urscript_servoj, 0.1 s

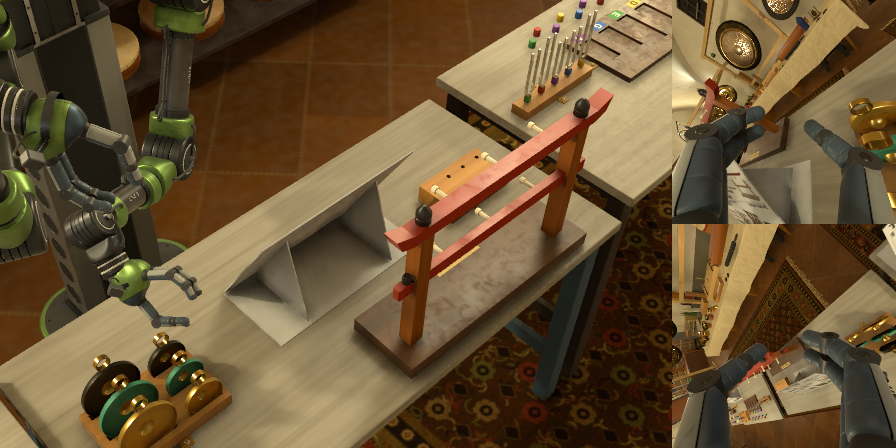R joints 24 79 92 65 -96 159, 669 -318 710, 58 34 -74, -45 -63 -64, 40, tips 0 -28 145, 12 28 147, -12 29 146. L joints -60 21 94 -39 -84 93, 539 -173 215, 91 40 -15, 9 -52 -85, 43, tips 0 31 145, 12 -29 146, -12 -29 147. Torso joints 515. Base. Camera 1518 -728 1587, -50 48 -72, 69 73 1
servoj([0.4207, 1.3818, 1.6113, 1.1356, -1.6739, 2.7724]) # right
rq_move(175) # right
set_thumb([0.000, -0.028, 0.145]) # right
set_index([0.012, 0.028, 0.147]) # right
set_middle([-0.012, 0.029, 0.146]) # right
servoj([-1.0459, 0.3608, 1.6479, -0.6879, -1.4747, 1.6271]) # left
rq_move(169) # left
set_thumb([0.000, 0.031, 0.145]) # left
set_index([0.012, -0.029, 0.146]) # left
set_middle([-0.012, -0.029, 0.147]) # left
set_torso([0.515])
set_base([0.000, 0.000, 0.0000])

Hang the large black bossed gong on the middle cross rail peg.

servoj([0.4196, 1.3813, 1.6114, 1.1346, -1.6737, 2.7721]) # right
set_thumb([0.000, -0.029, 0.145]) # right
servoj([-1.1796, 0.3591, 1.6447, -0.6607, -1.3624, 1.8973]) # left
rq_move(168) # left
set_base([0.000, 0.000, -0.0004])
